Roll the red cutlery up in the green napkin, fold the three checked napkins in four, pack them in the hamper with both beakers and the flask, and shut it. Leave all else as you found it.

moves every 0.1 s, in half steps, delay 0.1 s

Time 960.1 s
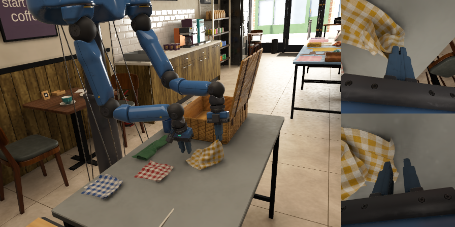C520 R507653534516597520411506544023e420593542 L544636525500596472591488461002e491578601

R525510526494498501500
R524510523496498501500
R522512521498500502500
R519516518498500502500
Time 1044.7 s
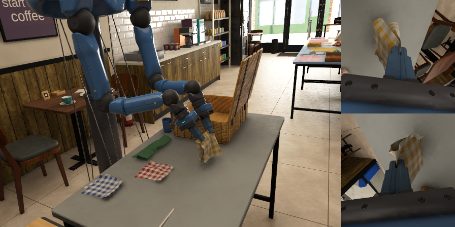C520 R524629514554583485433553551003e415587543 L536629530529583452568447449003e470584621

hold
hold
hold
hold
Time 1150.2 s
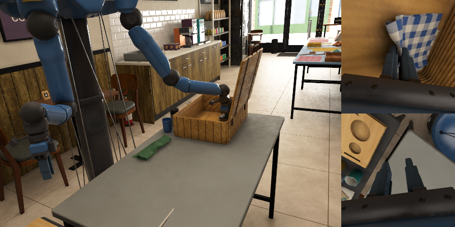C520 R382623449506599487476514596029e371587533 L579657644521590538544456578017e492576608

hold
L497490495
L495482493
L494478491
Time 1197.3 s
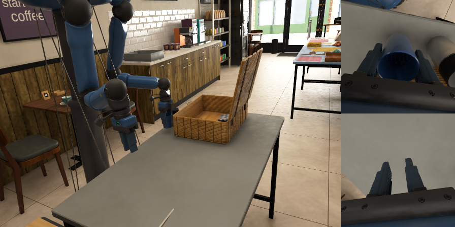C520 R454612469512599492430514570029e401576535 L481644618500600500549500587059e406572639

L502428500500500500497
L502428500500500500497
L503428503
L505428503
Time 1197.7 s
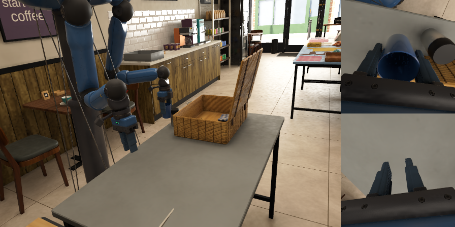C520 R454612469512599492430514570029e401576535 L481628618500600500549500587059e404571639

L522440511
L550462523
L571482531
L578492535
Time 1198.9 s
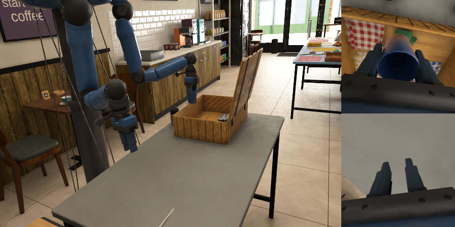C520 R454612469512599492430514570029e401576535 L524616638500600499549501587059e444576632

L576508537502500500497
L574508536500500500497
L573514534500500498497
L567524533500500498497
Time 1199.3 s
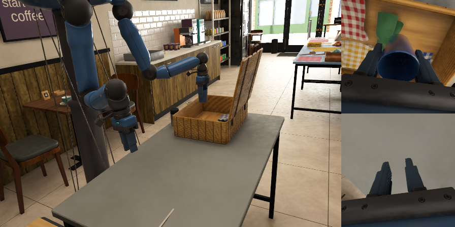C520 R454612469512599492430514570029e401576535 L541618646499600500548501588059e461572635

L550538525500500498497
L528554514500500498497
L511562504500500498497
L504562501500500498497
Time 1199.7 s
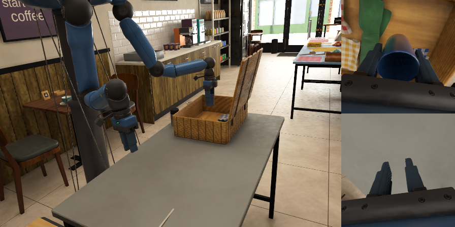C520 R454612469512599492430514570029e401576535 L550629651500600500549500587059e471568638

L500562500500500500497
L500562500500500500497
L500556500500500498497
L500544500500500498497
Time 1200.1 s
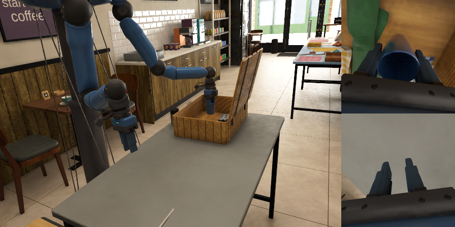C520 R454612469512599492430514570029e401576535 L551644651500600500549500587059e474567638

L500530500
L500518500500500500497
L498512498500500500497
L500512498500500500497
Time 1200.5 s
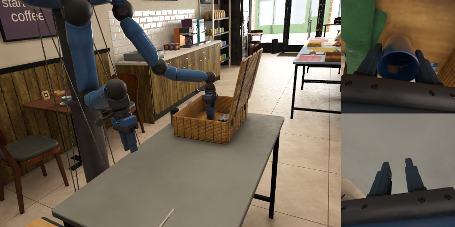C520 R454612469512599492430514570029e401576535 L551649651500600500549500587059e475566638

L500512500500500500497
L500510502
L500506500
hold
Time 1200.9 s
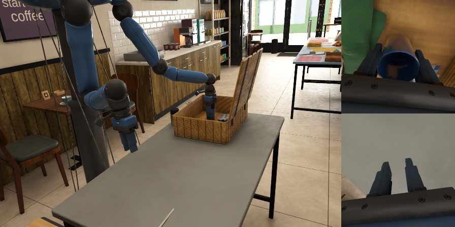C520 R454612469512599492430514570029e401576535 L551652651500600500549500587059e476566639

hold
L498502500500500500497
L500504500500500500497
L500504500500500500497
hold
L498504500500500502497
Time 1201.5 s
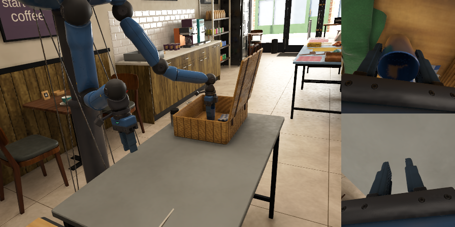C520 R454612468512599492430514570029e401576535 L551652651501600500549500587059e477565639

L498504500500500502497
hold
L500504500500500500510
L500504500500500500503
L500504500500500500515
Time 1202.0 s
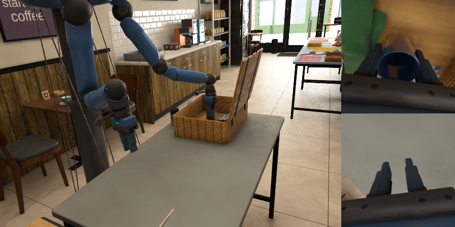C520 R454612468512599492430514570029e401576535 L551652651500600500549500587059e477565639

hold
hold
hold
hold
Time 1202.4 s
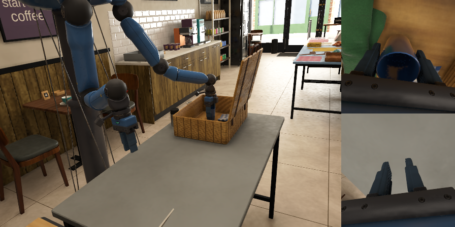C520 R454612469512599492430514570029e401576535 L551653651500600500549500587074e477565639

hold
hold
L500498500
L500496500
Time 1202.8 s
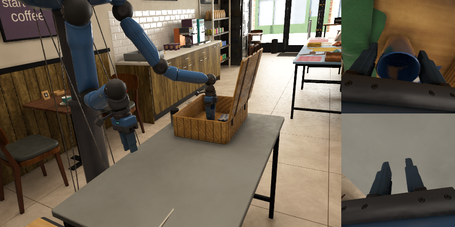C520 R454612468512599492430514570029e401576535 L551652651500600500549500587074e477565639

L500486500500500500503
L498474500
L498460500
L498446502500500500504
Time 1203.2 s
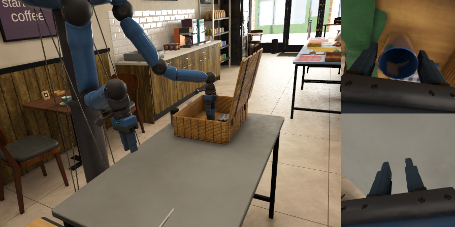C520 R454612469512599492430514570029e401576535 L551648651500600500549500587076e476566638

L497440503
L499442504
L500464502
hold
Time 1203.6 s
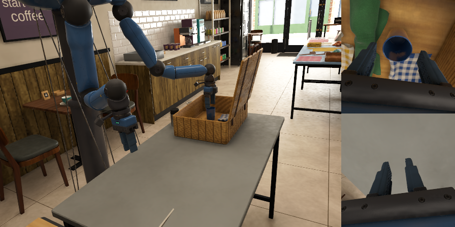C520 R454612469512599492430514570029e401576535 L550635651500600500549500587078e472568638

hold
hold
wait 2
L488470516
L476444536500500500503
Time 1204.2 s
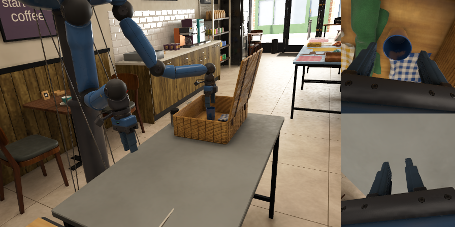C520 R454612469512599492430514570029e401576535 L551635651500600500549500587078e472568638

L467440548
L462450555
L454468564
L449486569500500500503
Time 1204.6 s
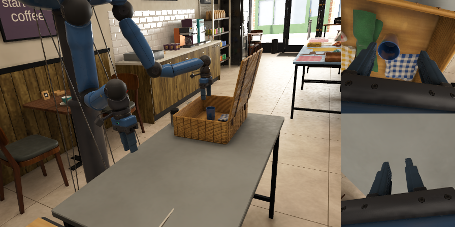C520 R454612468512599492430514570029e401576535 L544623661500600500549500587078e467570640

L446498572
L445500574
L448502573
L449510567
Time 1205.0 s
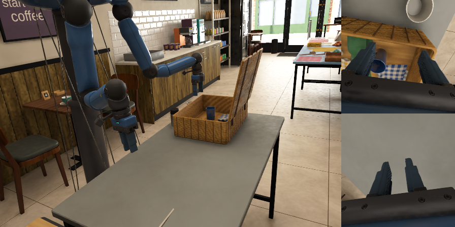C520 R454612469512599492430514570029e401576535 L532622677501600499549500587081e460572644

L460526555
L471542539
L483552523
L489550512
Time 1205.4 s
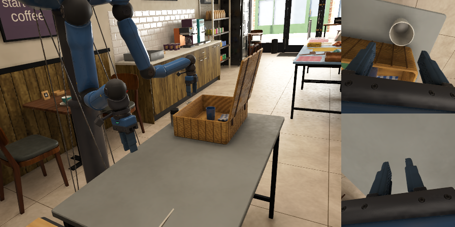C520 R454612469512599492430514570029e401576535 L523627689501600499549500587081e456573646

L494538507
L495526503
L498512502
hold
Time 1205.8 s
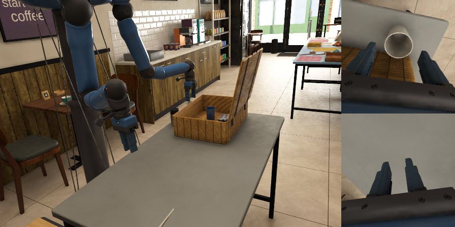C520 R454612469512599492430514570029e401576535 L522636691500600500549500587081e456573646

hold
L500510500
L500520500
L500526500
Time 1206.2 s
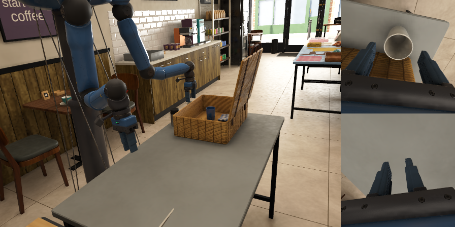C520 R454612469512599492430514570029e401576535 L522638691500600500549500587081e456573647

L500530500
L502534502
L502534502
L500532500
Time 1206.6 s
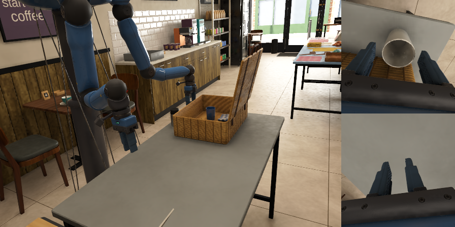C520 R454612469512599492430514570029e401576535 L522645692500600500549500587081e457572647

L498530500
L500526500
L500520500
L500510500
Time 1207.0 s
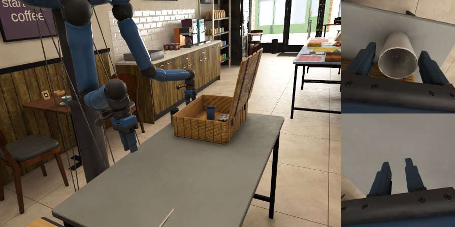C520 R454612469512599492430514570029e401576535 L522651692500600500549500587081e458572648

hold
hold
L500500500500500500497
L500500500500500500497
hold
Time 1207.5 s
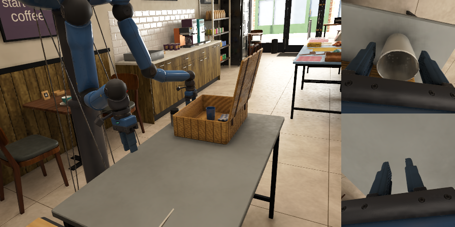C520 R454612469512599492430514570029e401576535 L522653692500600500549500587081e458572648

hold
L498498500500500500497
hold
L500500500500500500497
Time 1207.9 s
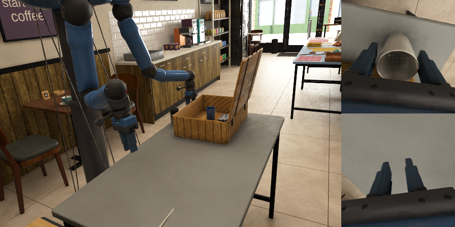C520 R454612469512599492430514570029e401576535 L522653692500600500549500587075e458572648

hold
L500500500500500500496
hold
hold
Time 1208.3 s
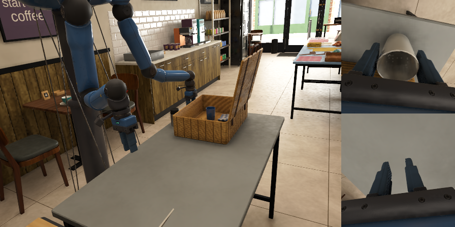C520 R454612469512599492430514570029e401576535 L522653692500600500549500587068e458572648

L500498500500500500497
L500500500500500500497
L500500500500500500497
hold
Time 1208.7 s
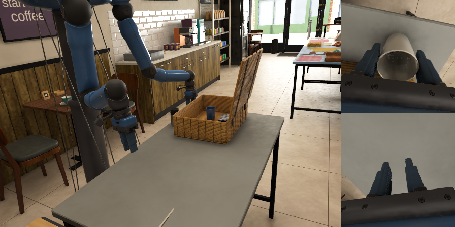C520 R454612469512599492430514570029e401576535 L522653692500600500549500587062e458572648

L500498500500500500497
hold
L500500500500500500497
hold
L500500500500500500497
L500500500500500500497
L500500500500500500497
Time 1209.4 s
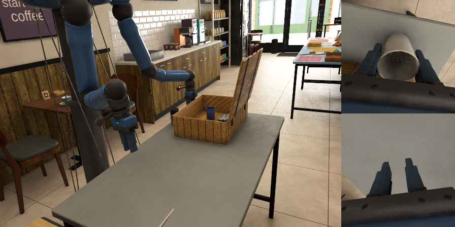C520 R454612469512599492430514570029e401576535 L522653692500600500549500587059e458572648

L500500500500500500497
L500500500500500500497
L500492500500500500497
L500480500500500500497
L500462500500500500497
L498446500500500500497
L498434500500500500497
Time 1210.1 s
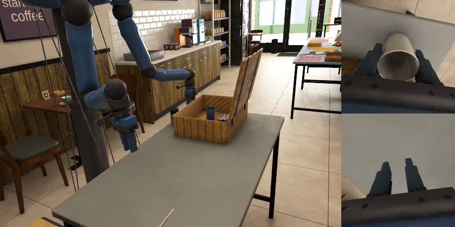C520 R454612469512599492430514570029e401576535 L522648692500600500549500587059e457572648

L500428498500500500497
L500424498500500502497
L500426500500500502497
L502428498500500500497
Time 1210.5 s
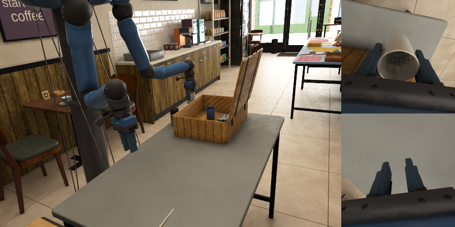C520 R454612468512599492430514570029e401576535 L522631691500600500549500587059e456573646

L504428493500500500497
L513442476500500500497
L526464456500500500497
L535482442500500500497
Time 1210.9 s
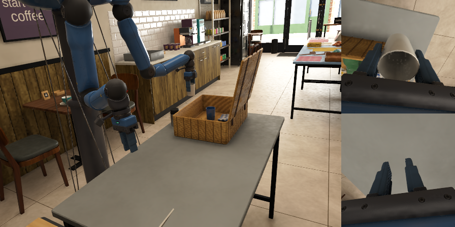C520 R454612469512599492430514570029e401576535 L523618689500600500549499587059e457572646

L538492436500500502497
L538496435498500502497
L538498435498500500497
L536502438500500498497
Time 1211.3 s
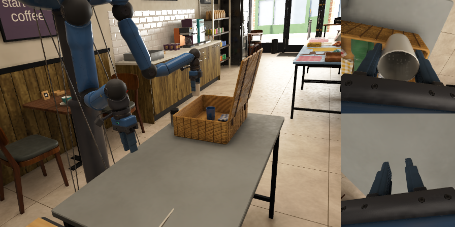C520 R454612468512599492430514570029e401576535 L532615673500600500549500587059e461572642

L530510443
L523524458
L512542480
L503554495
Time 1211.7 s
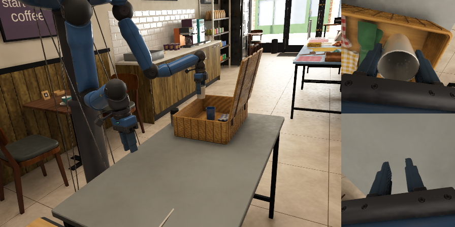C520 R454612468512599492430514570029e401576535 L538618663500600501549499587059e462572640

L500556500
L498556502
L498556502
L498556500
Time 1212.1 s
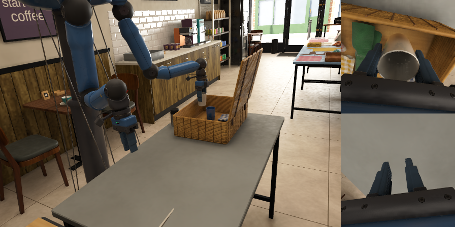C520 R454612469512599492430514570029e401576535 L539631663500600500549500587059e462572640

L500554500500500500500
L500550500
L500542500
L500532500
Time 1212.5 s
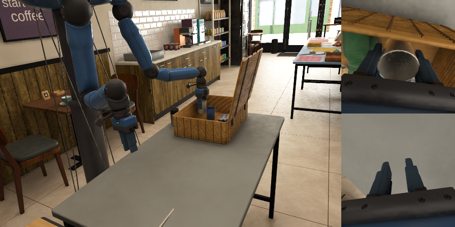C520 R454612468512599492430514570029e401576535 L538643663500600500549500587059e463571640

L500522500
L500514500
L500510500
L500510500
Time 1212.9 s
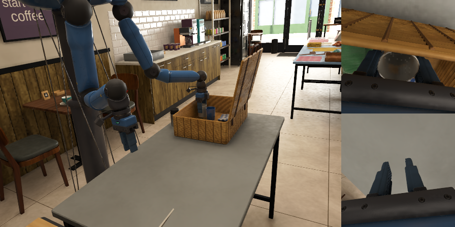C520 R454612469512599492430514570029e401576535 L538649663500600500549500587059e464571640

L498512500
L500508500
hold
hold
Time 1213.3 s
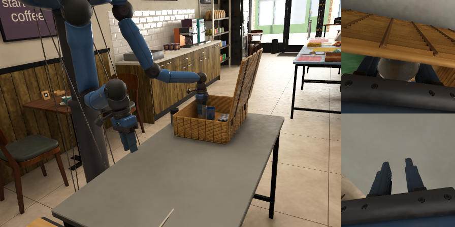C520 R454612469512599492430514570029e401576535 L538651663500600500549500587059e465571641

L500502500500500500510
L500502500500500500503
L500500500500500500515
hold
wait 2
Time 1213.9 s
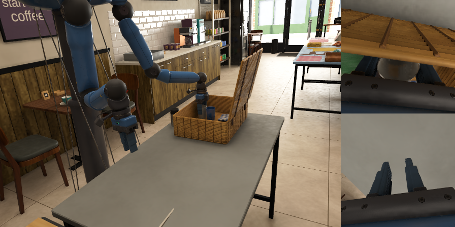C520 R454612469512599492430514570029e401576535 L538651663500600500549500587069e465571641

hold
hold
hold
hold
hold
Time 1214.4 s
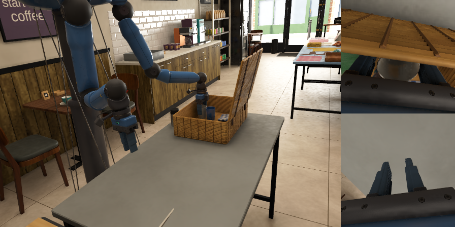C520 R454612469512599492430514570029e401576535 L538651663500600500549500587074e465571641

hold
L500492500
L498480500
L498466500500500500503
L500452500
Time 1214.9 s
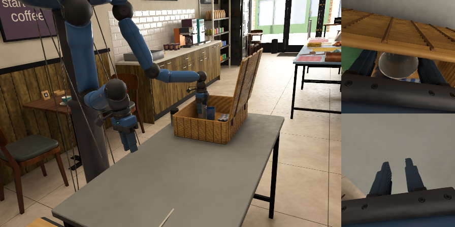C520 R454612469512599492430514570029e401576535 L538648663500600500549500587074e464571640

L500440500
L500436500
L500450500
L500478500
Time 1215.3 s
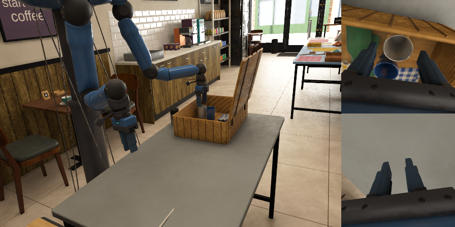C520 R454612468512599492430514570029e401576535 L538634663501600500549499587077e462572640

L500496500
hold
hold
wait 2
L498470500
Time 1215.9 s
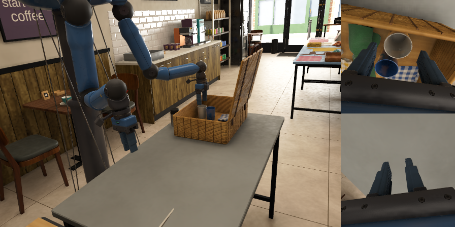C520 R454612469512599492430514570029e401576535 L538634663500600500549500587077e462572640

L493444496
L472446486
L448460475500500502503
L429476467
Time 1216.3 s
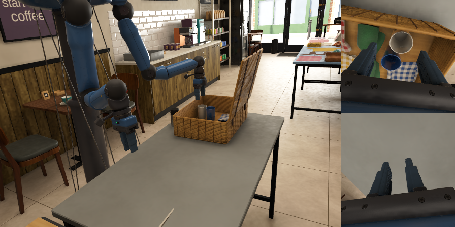C520 R454612469512599492430514570029e401576535 L534624661500600500549500587077e459573639

L420488461
L416492460
L416494460
L418494460
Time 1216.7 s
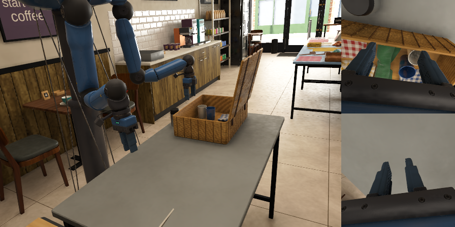C520 R454612468512599492430514570029e401576535 L517621652500600500549500587080e443576634

L418496460
L424504462
L433514467
L452530478
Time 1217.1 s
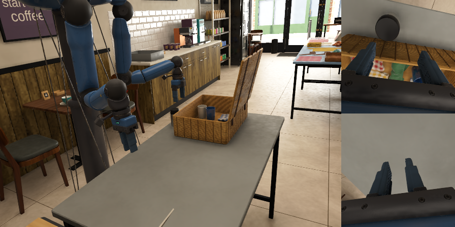C520 R454612468512599492430514570029e401576535 L500621644500600500549500587080e424576630

L472542488
L487538495
L495526497
L497514497
